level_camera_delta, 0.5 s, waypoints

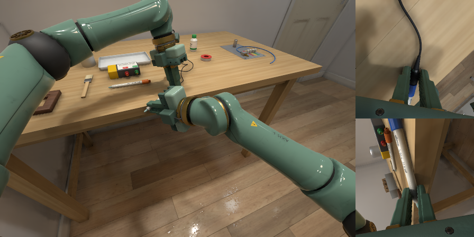R -74 265 338, -76 34 55, 30 94 -18, 11. L -9 255 453, 23 96 -13, 79 -26 -56, 15. Camera 273, 0 68 74, 100 0 0

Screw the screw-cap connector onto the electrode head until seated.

R500501500500501500489 L504500498529499541515
